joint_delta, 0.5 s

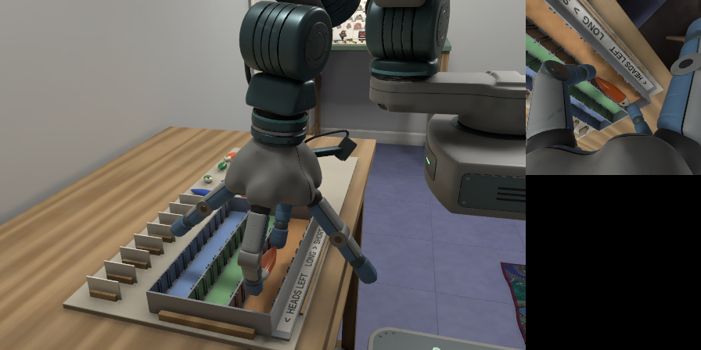R joints 1 -74 31 108 8 39 -20, 371 360 62, 11 0 -99, 2 100 0, 78, tips 0 -48 157, 121 0 141, 0 48 158, -121 0 141. Torso joints 572. Base. Camera 235 796 370, 28 -88 -39, -96 -29 -4

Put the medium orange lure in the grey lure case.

R498503542504496455507484t500503499i495500504m500496499r505500503 B500500500
